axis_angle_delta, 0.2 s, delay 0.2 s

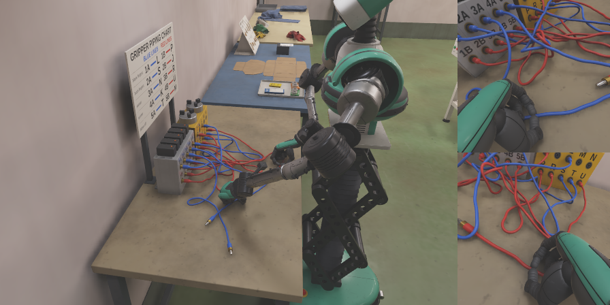R 239 -25 -3, 11 33 -94, 95 -30 1, 0, tips 18 38 107, 20 53 108, 7 45 63, -11 43 56, -22 42 50. L 379 229 -5, -18 -29 -94, -84 55 0, 0, tips 19 -38 106, 20 -52 107, 7 -44 65, -10 -41 58, -21 -40 52. Base. Camera 231 1203 818, 16 -84 -53, -98 -18 0

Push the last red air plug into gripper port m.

right position: -0.9 -2.8 0.0; thumb: 0.1 1.2 -0.7; index: 0.1 -1.0 -0.7; middle: 0.0 -0.1 -0.1; ring: 0.0 0.0 0.0; little: 0.0 0.1 0.0
left position: -0.2 0.0 -0.2; rotation: 0.12 0.96 -0.26 0.2; gripper: 0.1; thumb: 0.2 -2.0 -1.4; index: 0.4 2.0 -1.6; middle: 0.0 0.0 -0.2; ring: 0.0 -0.1 -0.1; little: 0.0 -0.1 -0.1
base: 0.0 0.0 0.0
